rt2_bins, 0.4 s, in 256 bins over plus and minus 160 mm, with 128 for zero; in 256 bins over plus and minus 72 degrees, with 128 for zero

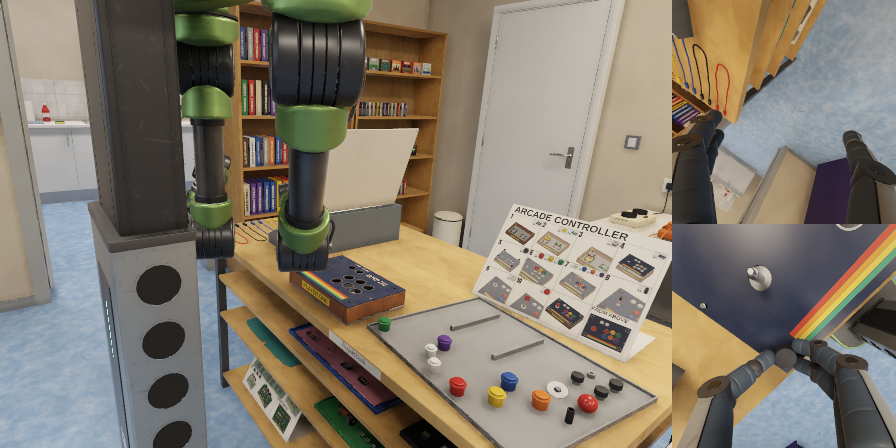R 367 300 876, 0 -1 -100, -69 -72 0, 18, tips 0 -18 146, 12 17 147, -12 17 147. L 166 595 941, 16 53 -83, -85 -36 -39, 126, tips 0 75 145, 12 -74 147, -12 -74 147. Base. Camera -241 -736 1366, 55 78 -29, 82 -57 4

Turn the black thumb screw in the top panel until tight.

0 128 127 128 128 128 44 254 128 131 127 128 126 127 128 126 127 128 128 128 128 128 128 0 128 128 128 128 128 128 128 128 128 128 128 128
